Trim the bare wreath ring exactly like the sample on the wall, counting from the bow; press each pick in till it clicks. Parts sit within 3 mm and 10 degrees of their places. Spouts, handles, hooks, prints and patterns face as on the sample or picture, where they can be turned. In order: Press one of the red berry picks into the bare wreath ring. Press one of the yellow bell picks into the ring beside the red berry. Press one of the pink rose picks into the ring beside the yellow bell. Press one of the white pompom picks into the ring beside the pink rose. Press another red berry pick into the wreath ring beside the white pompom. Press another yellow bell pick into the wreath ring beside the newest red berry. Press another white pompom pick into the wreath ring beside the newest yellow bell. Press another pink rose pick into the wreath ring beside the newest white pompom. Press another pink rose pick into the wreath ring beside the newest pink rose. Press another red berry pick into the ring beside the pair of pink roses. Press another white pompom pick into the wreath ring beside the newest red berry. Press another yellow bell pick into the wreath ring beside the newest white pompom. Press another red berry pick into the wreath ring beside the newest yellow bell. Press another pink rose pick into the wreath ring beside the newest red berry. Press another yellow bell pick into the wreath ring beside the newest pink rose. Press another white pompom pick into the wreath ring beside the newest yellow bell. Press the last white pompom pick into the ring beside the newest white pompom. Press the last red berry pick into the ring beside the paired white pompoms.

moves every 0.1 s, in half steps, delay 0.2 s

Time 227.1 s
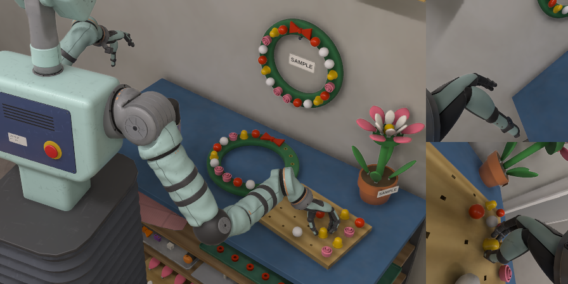C539 R577825552515594470598489515025t513519605i520556606m505557605e498772507 L428764689514597521447526419081t513510603i518411604m503410605e358768626

Rt500503500m500495500
R498496498i500498500m500499500
R498494498t501511497i499495498m500497498
R498490498t502519494i499491497m500494497
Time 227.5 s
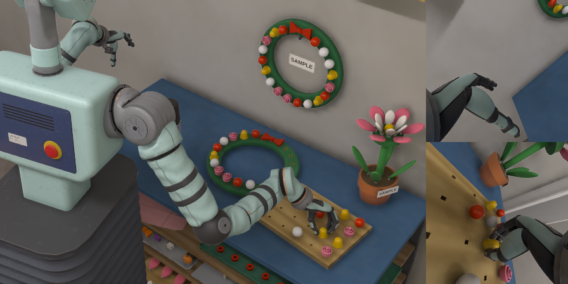C539 R577825552515594470598489515020t513521605i520553606m505553606e498772507 L428764689514597521447526419081t513510603i518411604m503410605e358768626

R498478498t502524491i498489495m500490495
R498466500500498500500t502522492
R490452508500492500500t502522492i498487495m499489495
R481442519500486500500i498487496e504492484
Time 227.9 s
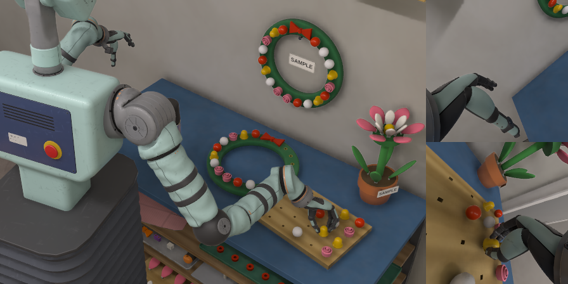C539 R577821552515594470598489516016t513524604i520552605m506553605e498772506 L428764689514597521447526419081t513510603i518411604m503410605e358768626

R463448539500482500500e498496492
R448460559500480500500e492506506
R440474570500478500500
R436486574500478500500
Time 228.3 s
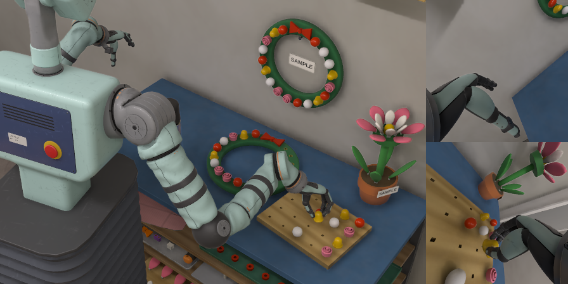C539 R570811560519594473595489528015t513524604i519551605m505552605e497772504 L428764689514597522447526419081t513510603i518411604m503410605e358768626

R436492574500478500500
R436496574500478500500
R436498572500478500500e493512528
R436500572502478500500e495510530
